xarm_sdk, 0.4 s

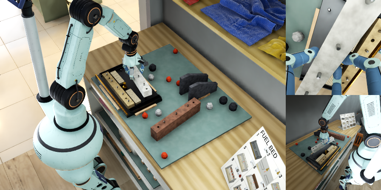R 384 108 136, 5 -1 -100, -99 13 -5, 39, tips 0 -38 147, 13 18 142, -13 17 142. Base. Camera -273 -1142 1436, 34 61 -72, 85 -53 -5
arm.set_servo_cartesian([384.3, 108.5, 136.0, -177.1, -0.2, -97.7])
arm.set_gripper_position(231)
arm.move_thumb(0.0, -38.2, 146.7)
arm.move_index(13.3, 17.5, 142.1)
arm.move_middle(-13.1, 17.4, 142.1)
base.move(0.0, 0.0, 0.0)

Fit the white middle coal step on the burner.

arm.set_servo_cartesian([379.7, 142.2, 92.8, -177.0, -0.1, -90.5])
arm.set_gripper_position(143)
arm.move_thumb(0.0, -8.2, 135.6)
arm.move_index(1.2, -0.4, 133.0)
arm.move_middle(-0.4, 0.4, 132.9)
base.move(0.1, 0.0, 0.0)
